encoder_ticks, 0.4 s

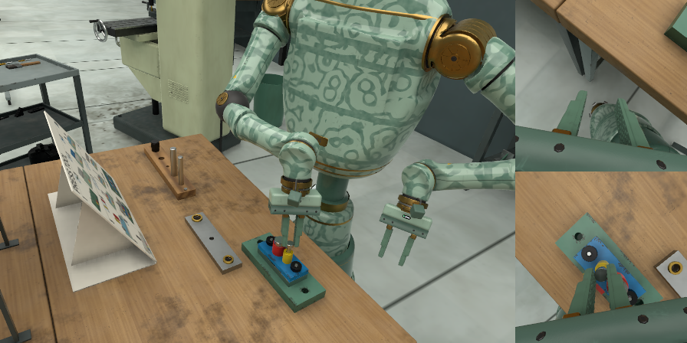R joints 44 1 -78 87 62 -99 -117, 363 100 118, 20 19 -96, 71 -70 1, 16. L joints -12 64 -65 132 4 -82 -61, 171 280 65, 46 9 -88, 17 -99 -1, 39. Torso joints 511. Base. Camera 935 440 699, -67 -53 -52, -66 75 8
2544,2059,1161,3038,2757,927,718,16,1915,2771,1309,3551,2088,1117,1358,39,511,0,0,2048

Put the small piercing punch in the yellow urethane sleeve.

2538,2059,1155,3022,2740,951,704,9,1915,2771,1309,3551,2089,1117,1358,39,511,0,0,2048
